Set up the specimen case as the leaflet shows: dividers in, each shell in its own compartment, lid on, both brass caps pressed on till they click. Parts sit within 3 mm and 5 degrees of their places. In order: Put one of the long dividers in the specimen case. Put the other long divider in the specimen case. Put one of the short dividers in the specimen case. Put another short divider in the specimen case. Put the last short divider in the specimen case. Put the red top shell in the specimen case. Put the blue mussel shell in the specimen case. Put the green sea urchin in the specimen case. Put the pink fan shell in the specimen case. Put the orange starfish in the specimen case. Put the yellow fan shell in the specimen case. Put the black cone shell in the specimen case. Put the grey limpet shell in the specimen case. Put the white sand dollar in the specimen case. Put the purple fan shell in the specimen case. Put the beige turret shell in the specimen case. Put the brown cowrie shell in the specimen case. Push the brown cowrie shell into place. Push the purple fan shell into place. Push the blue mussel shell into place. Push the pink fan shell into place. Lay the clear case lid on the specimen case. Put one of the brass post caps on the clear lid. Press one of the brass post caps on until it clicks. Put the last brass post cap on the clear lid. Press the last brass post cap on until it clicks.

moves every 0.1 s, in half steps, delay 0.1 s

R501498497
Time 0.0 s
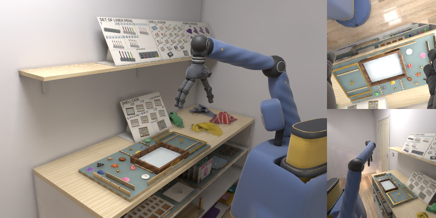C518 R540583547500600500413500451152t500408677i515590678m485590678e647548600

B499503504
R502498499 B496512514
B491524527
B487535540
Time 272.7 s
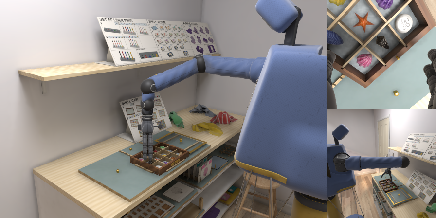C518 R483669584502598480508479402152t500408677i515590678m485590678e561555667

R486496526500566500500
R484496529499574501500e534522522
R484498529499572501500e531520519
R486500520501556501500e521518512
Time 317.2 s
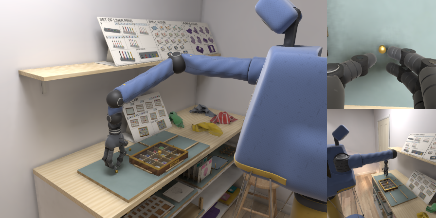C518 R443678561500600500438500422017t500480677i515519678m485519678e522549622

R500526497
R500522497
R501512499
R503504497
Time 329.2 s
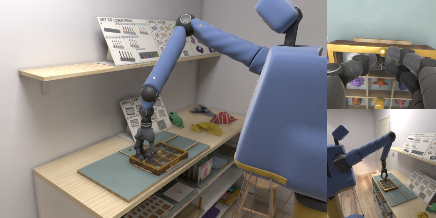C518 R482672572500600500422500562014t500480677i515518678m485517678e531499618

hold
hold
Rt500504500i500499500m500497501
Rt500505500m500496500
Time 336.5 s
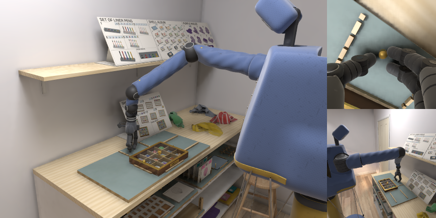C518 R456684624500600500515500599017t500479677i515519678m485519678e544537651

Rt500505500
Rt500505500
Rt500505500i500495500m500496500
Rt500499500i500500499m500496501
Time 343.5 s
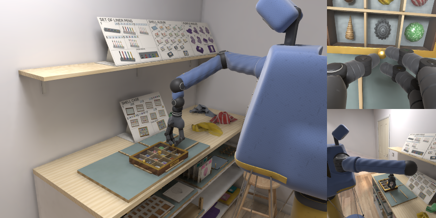C518 R523673625497600501422497562003t500486676i515515678m485508676e601550688

hold
Rt500501500
Ri500499500
Rt500499500i500501500m500501500
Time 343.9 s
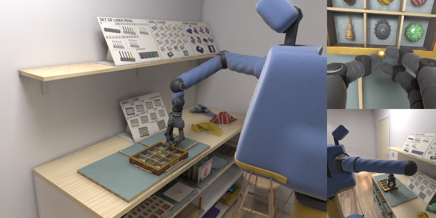C518 R523673625497600501422497562004t500485676i515515678m485508676e601550688

Rt500498500i500503500m500503500
hold
Rt500498500
Ri500500501m500505501
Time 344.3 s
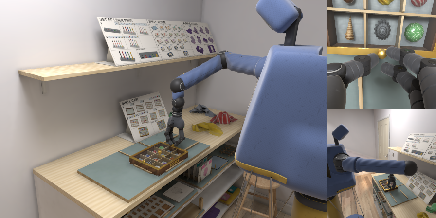C518 R523673625497600501422497562008t500484676i515517678m485510676e601550688

Rt500499500i500499500m500505501
Rt500499500i500499500m500505501
Rt500499500m500504501
hold
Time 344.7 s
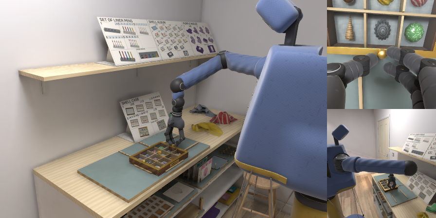C518 R523673625497600501422497562011t500482676i515517678m485515677e601550688

hold
R500488497
R500478497
R492474500499500499500
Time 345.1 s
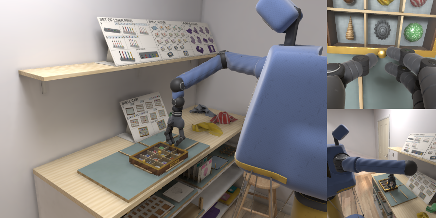C518 R523672625497600501422497562013t500482676i515517678m485517678e601550688

R482478502
R476488505499500496500
R476498505500500494500
R484504502
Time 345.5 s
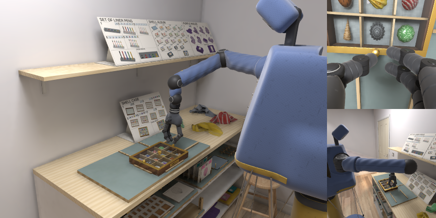C518 R519669626499600500422499562013t500481676i515517678m485517678e600548688

R496504499
R501502496
hold
Rt500499501
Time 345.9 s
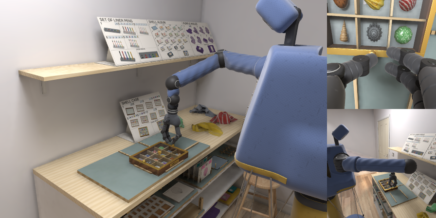C518 R518670626500600500422500562012t500482676i515517678m485517678e597548687

R500500497
Rt500498501
hold
hold
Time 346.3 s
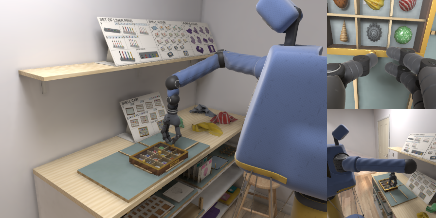C518 R518670626500600500422500562013t500482676i515517678m485517678e597548687

R500504497t500498501
R500508497
R503510497t500497501
R501512496
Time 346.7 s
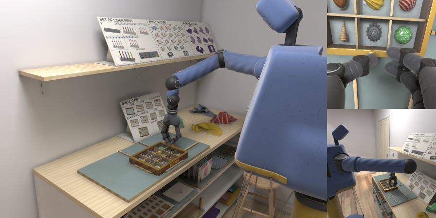C518 R518670626500600500422500562013t500482676i515517678m485517678e597549687

R500512497
R500512497t500496502
hold
Rt500496503
R500510497
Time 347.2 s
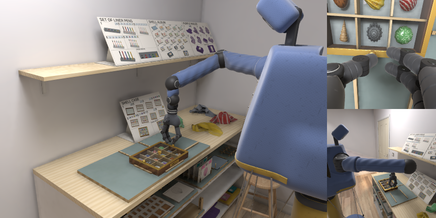C518 R518670626501600500422501562012t500482675i515517678m485517678e597549687

R500500497
R504492496t500495503
R515490493
R528490488
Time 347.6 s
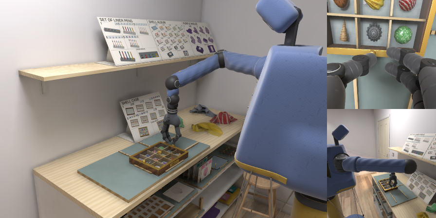C518 R518670626501600500422500562016t500479678i515517678m485517678e597549687

R528502488t500502499
R520514491t500503498
R510520493t500503498
R504516496
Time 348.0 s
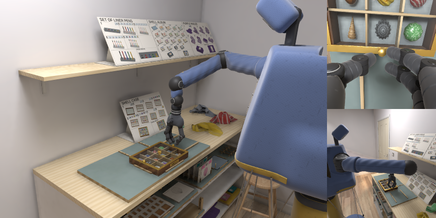C518 R523671625500600501422500562015t500480677i515517678m485517678e600550688

R500508497
hold
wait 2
Rt500505500m500496500
hold
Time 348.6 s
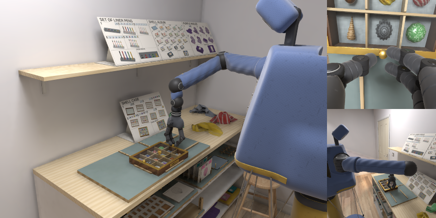C518 R523673624500600500422500562014t500481677i515518678m485517678e600551688

Rt500505500m500495500
Rt500505500m500495500
Rt500505500m500495500
Rt500500499m500495500
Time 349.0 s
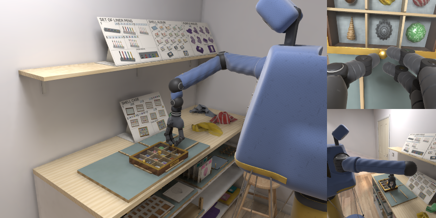C518 R523673624500600500422500562006t500486677i515518678m485512678e600551688

Rt500502499m500500499
Rt500505498i500497499m500499499
Rt500508497i500494498m500497498
Rt500508497
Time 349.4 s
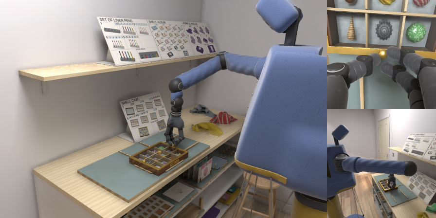C518 R523673624500600500422500562003t500488677i515517678m485509677e600551688

Rt500508497i500494498m500496499
Ri500493498
hold
Rt500508497
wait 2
R499494499
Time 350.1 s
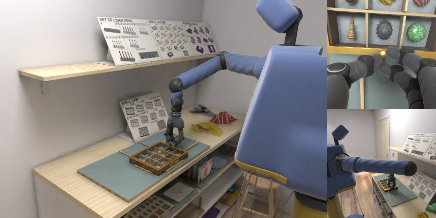C518 R523673624500600500422500562000t500489676i515517678m485505676e600551688

hold
Rt500507498
R500496497t500503499i500496499m500501501
hold
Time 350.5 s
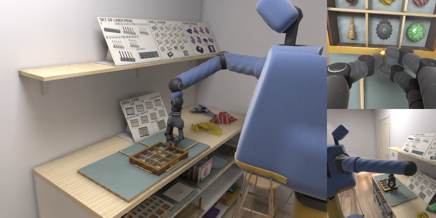C518 R523673624500600500422500562000t500490676i515516678m485505676e600551688

hold
Rt500502499i500499499
Rt500501500i500501500m500499499
Rt500499500i500502500m500501499
Rt500497500i500503500m500503500
Rt500496500i500504500m500505500
Rt500492500i500506500m500508501
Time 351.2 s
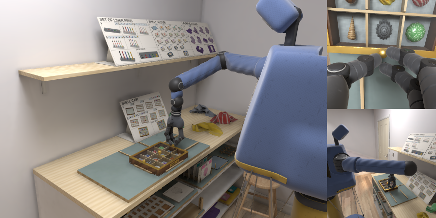C518 R523672624500600500422500562002t500488676i515517678m485507676e600551688

Rt500492500i500503500m500508501
Rt500495500i500499500
Ri500496500m500504501
hold
